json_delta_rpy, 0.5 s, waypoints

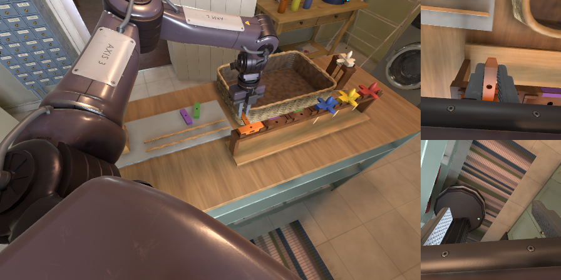R 495 -363 1176, 0 0 -100, 0 -100 0, 110. L 576 237 1041, -2 -2 -100, 84 -55 0, 17. Base. Head 36 54. Camera 118 46 1541, 47 35 -81, 59 -80 0

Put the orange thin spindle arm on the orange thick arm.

{"right": {"position": {"x": 0.3, "y": -0.8, "z": -0.1}, "rotation": {"roll": 0.1, "pitch": 0.0, "yaw": 0.0}}, "left": {"position": {"x": 1.2, "y": -1.6, "z": -2.0}, "rotation": {"roll": -1.4, "pitch": 0.9, "yaw": 0.0}, "grip": 0.00}, "base": {"forward": 0.1, "left": 0.3, "turn_left": 0.0}, "head": {"pan": -0.5, "tilt": 0.0}}
